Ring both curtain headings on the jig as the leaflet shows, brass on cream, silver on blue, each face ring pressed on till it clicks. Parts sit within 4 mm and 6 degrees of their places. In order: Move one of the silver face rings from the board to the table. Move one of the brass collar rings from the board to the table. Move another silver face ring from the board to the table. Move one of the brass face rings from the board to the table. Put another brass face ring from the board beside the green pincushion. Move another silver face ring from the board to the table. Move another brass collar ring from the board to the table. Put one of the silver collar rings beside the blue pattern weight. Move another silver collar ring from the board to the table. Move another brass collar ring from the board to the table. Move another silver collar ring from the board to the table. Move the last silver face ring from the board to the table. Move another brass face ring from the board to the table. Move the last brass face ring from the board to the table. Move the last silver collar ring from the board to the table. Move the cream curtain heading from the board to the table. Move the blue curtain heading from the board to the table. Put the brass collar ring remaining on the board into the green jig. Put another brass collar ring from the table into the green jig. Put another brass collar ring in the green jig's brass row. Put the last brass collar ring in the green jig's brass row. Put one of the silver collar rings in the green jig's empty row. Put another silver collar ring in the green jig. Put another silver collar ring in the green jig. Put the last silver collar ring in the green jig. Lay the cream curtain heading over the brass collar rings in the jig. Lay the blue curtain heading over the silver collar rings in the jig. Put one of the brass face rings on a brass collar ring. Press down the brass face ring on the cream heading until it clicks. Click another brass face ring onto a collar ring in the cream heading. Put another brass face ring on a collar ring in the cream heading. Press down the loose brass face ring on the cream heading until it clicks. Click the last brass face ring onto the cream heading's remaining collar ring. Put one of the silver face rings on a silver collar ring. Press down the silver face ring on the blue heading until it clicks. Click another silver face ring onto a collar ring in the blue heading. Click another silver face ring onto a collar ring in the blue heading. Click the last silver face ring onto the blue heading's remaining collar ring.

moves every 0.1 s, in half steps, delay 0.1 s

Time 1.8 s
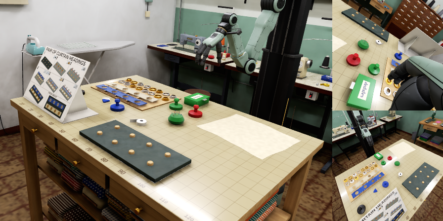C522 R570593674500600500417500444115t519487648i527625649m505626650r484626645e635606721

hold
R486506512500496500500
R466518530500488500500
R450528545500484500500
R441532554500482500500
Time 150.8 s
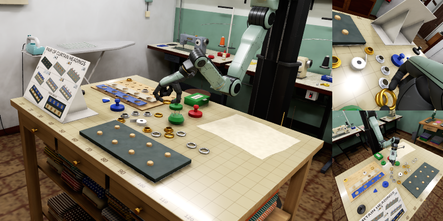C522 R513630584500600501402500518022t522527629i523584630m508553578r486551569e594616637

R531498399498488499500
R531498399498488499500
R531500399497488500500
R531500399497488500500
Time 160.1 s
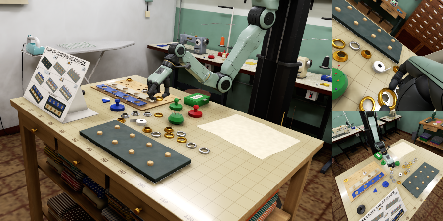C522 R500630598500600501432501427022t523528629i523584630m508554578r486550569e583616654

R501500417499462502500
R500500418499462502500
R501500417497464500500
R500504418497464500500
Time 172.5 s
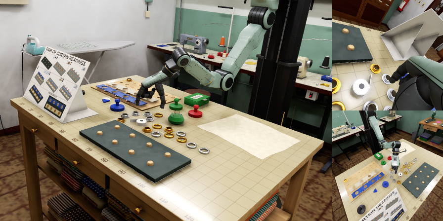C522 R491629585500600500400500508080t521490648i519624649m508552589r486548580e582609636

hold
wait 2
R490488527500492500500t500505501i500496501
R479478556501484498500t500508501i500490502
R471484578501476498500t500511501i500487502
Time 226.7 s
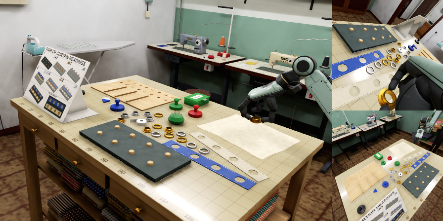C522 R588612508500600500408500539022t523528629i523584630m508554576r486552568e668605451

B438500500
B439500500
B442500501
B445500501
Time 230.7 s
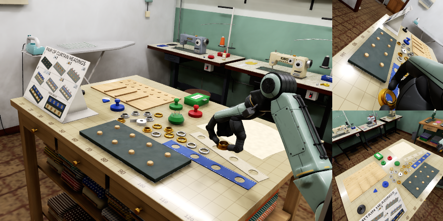C522 R553612457500600500440500580022t523528629i523584630m508554576r486552568e595605368

R500500500 B442504436
B440504434
B439504434
Rt499503499i501494498 B439504433
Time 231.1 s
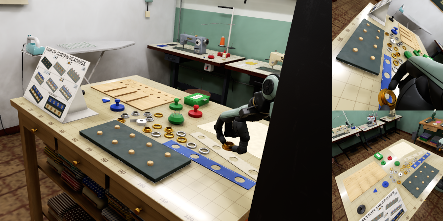C522 R557612456500600500457500590022t523528629i523584630m508554576r486552568e580605361

B439504432
B438504431
R502500501 B437505431
B437505431
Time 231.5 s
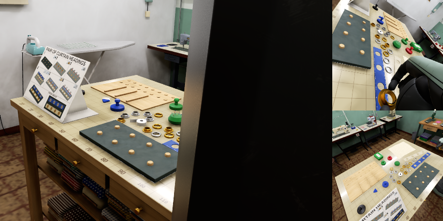C522 R561612454500600500478500598022t522528629i523583630m508554576r486552568e563605356

B437505432
B438504433
B438504433
B439505433
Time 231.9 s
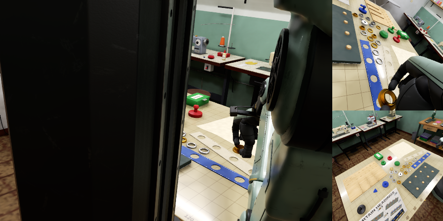C522 R564612452500600500499500600022t522528629i523583630m508554576r486552568e545605356

B440505433
B441504437
B442504439
B444504439
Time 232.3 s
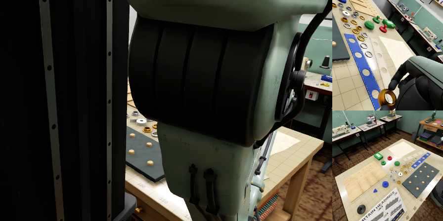C522 R567612449500600500521500598022t522528629i523583630m508554576r486552568e528605359

B445504441
B448504444
B450503447
B451503451
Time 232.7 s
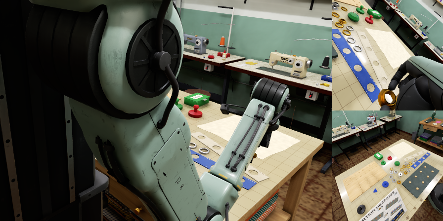C522 R570612445500600500540500592022t522528629i523583630m508554576r486552568e514605365

B453503452
R499500502 B456503454
B458502458
B461502462
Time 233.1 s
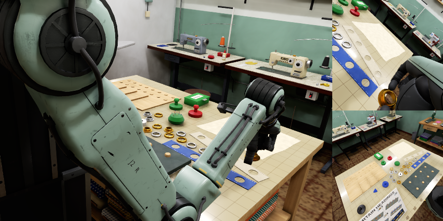C522 R571612442500600500555500583022t522528629i523583630m508554576r486552568e503605372

B464502465
B467501468
B470501472
R500500500 B473501474
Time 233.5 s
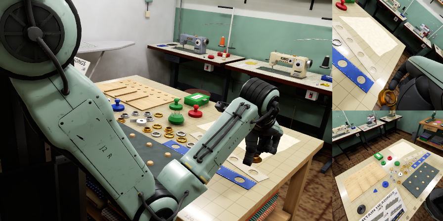C522 R572612440500600500564500577022t522528629i523583630m508554576r486552568e496605378

B476500478
B479500482
B482500483
R500500500 B486500486
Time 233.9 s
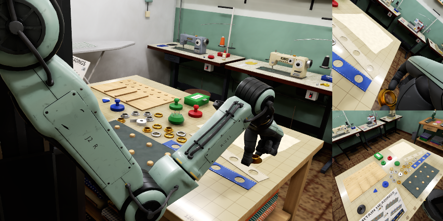C522 R571612439500600500570500572022t522528629i523583630m508554576r486552568e491605383

B489500489
B493500491
B496500494
hold
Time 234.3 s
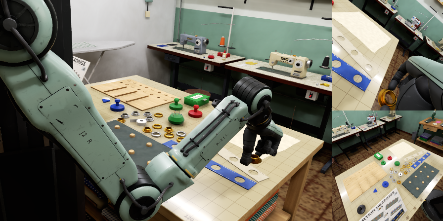C522 R571612439500600500571500570022t522528629i523583630m508554576r486552568e490605385

hold
hold
B498500501
B491500506
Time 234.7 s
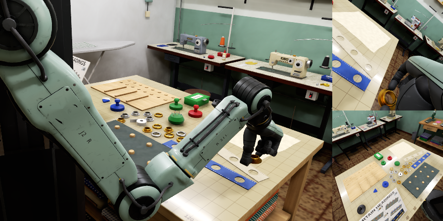C522 R571612439500600500572500570022t522528629i523583630m508554576r486552568e490605385

B480500514
B469499522
R496500509 B460499530
B453498533
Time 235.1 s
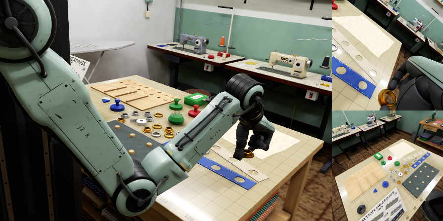C522 R562612457500600500568500573022t522528629i523583630m508554576r486552568e484605399

B448498536
B445498536
B444497536
B445497536
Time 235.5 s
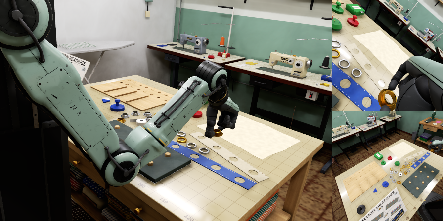C522 R545612488500600500561500579022t522528629i523583630m508554576r486552568e470605425

B449498531
B455498527
B463498523
B472499516
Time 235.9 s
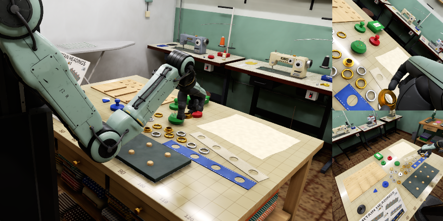C522 R523612517500600499553500585022t522528629i523583630m508554576r486552568e456605446

R504500495 B483499508
B493499504
B499499505
B501499513
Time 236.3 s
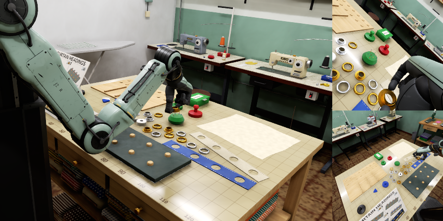C522 R517612525500600499550500586022t522528629i523583630m508554576r486552568e453605451

B501499524
R495500504 B500499534
B500499541
B500499548
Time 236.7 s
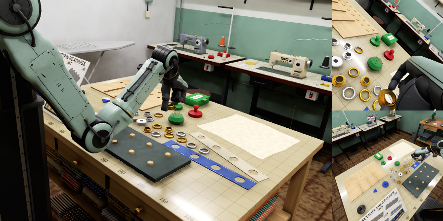C522 R507612536500600500541500591022t522528629i523583630m508554576r486552568e451605455

B500499554
R500498500 B500499558
B500499561
Rt501504499i500495498 B500499563
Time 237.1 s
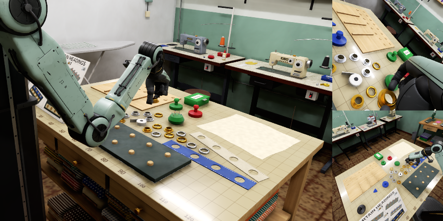C522 R490612551500600500527500596022t522528629i523583630m508554576r486552568e446605464

B501499563
B501499561
B500499558
R500500500 B500499554
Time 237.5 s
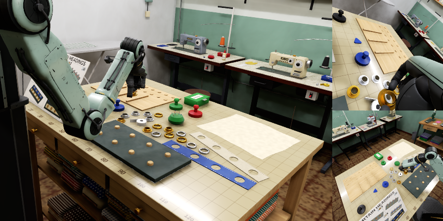C522 R465612565500600500508500600022t523528629i523583630m508554576r486552568e439605472

B500499547
B501499540
B501499532
B500499525
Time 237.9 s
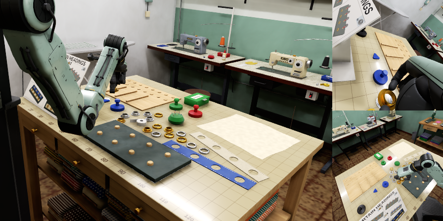C522 R445612574500600500493500600022t523528629i523583630m508554576r486552568e434605476

R501500498 B500499515
R501500498
hold
hold
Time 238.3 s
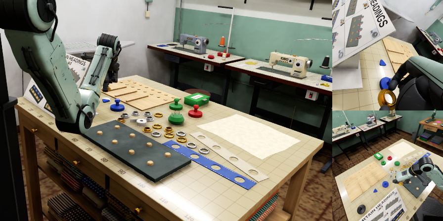C522 R441612575501600500490500600022t523528629i523583630m508554576r486552568e433605477

hold
hold
R497500498500498500500 B500500500
R492506484500488500500
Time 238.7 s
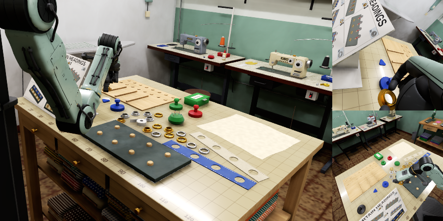C522 R441612574500600500490500600022t523528629i523583630m508554576r486552568e433605477

R485514469500478500500
R479518460500472500500
R476520455500468500500
R474522454499466502500
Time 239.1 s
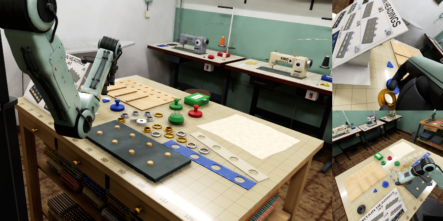C522 R437615567501600500473500596022t523528629i523583630m508554576r486552568e432608471

R476520455499466502500
R477520456499466502500
R477522454499466502500
R476520455499466502500
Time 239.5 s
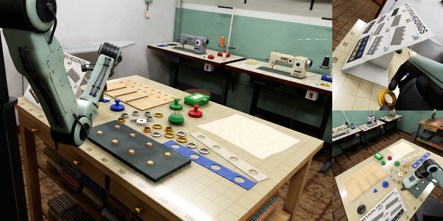C522 R432620557500600500448500586022t523528629i523583630m508554576r486552568e432611464

R476520455499466502500
R480518463500472500500
R484514471497480500500
R491506486497488500500
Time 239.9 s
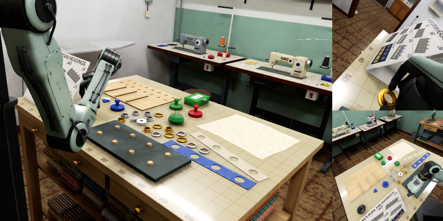C522 R427625548500600501430500571022t523528629i523583630m508554576r486552568e431613460

R498502496
hold
hold
R507502493500510500500
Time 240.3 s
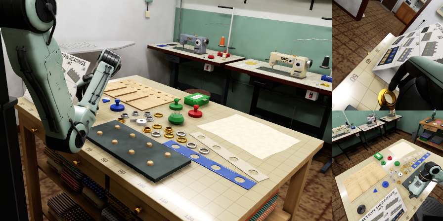C522 R426625547500600500427500569022t523528629i523583630m508554576r486552568e431613460

R513506485500522500500
R518508479500528500500
R519508477500532500500
R522510476500532500500t499504498
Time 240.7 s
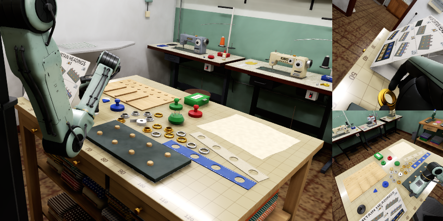C522 R429626544500600500440500580022t523528629i523583630m508554576r486552568e429615452

R521510478500532500500
R521510478500532500500
R522510476500532500500
R526512472500532500500
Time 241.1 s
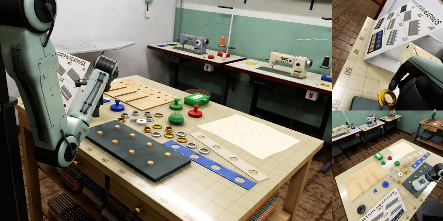C522 R435629538499600500465500594022t522528629i523583630m508554576r486552568e426617442

R529516467500530497500
R528516468500524497500
R524514473500518500500
R515508483500510500500
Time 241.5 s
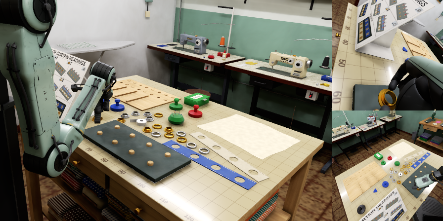C522 R441632531499600500484500599022t522528629i523583630m508554576r486552568e423618433

hold
hold
hold
R502522501
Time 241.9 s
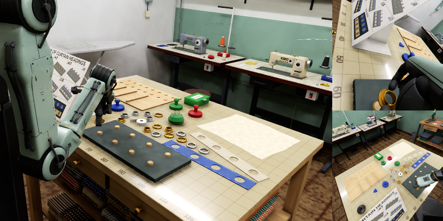C522 R441632530500600500485500599022t522528629i523583630m508554576r486552568e423618432

R503542502
R502548501
R500544500
R501538498
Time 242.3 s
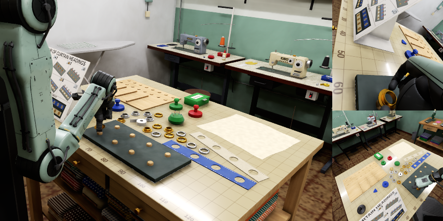C522 R442642531499600500485500599022t522528629i523583630m508554576r486552568e421618428

R501528498
R500514500
hold
hold
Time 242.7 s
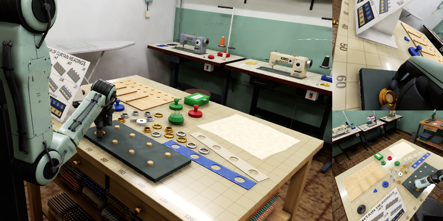C522 R442646531499600500485500599022t522528629i523583630m508554576r486552568e421618427

Rt500502499i500498499
Rt500499500i500499500
R500498500i500501500
R500496500t500499500
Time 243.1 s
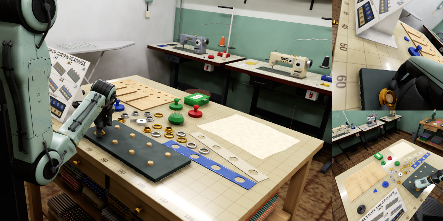C522 R442646531500600500485500599022t522527629i523583630m508554576r486552568e421618427

Rt500499500i500502500
R500492500t500497500i500504500m500499505r500498504
R500462503m500498508r500499506
R505434511500498500500i499503500m500499510r500499506
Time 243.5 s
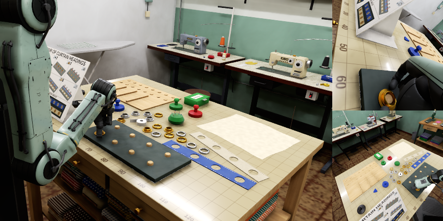C522 R442644531500600500485500599026t522525629i523586630m508553579r487551570e421618428

R511430535498492499500m500500507r500499506
R520442564498484499500m500501505r500498505
R529466586500478500500m500500503r500498505
R535490595499476502500
